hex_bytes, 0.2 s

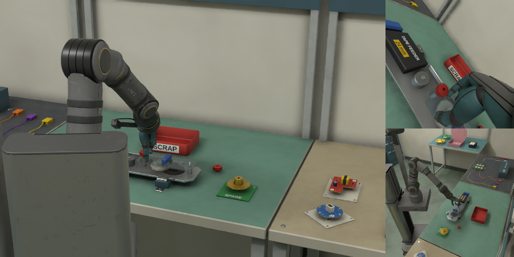R -122 741 1635, 0 100 0, 14 0 99, 22, tips 13 16 104, 12 63 105, 5 37 62. Base. Camera 1664, 0 38 93, 100 0 0

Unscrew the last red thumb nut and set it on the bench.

86F853807800800800B748008008007FF80C7FD800800800800800800
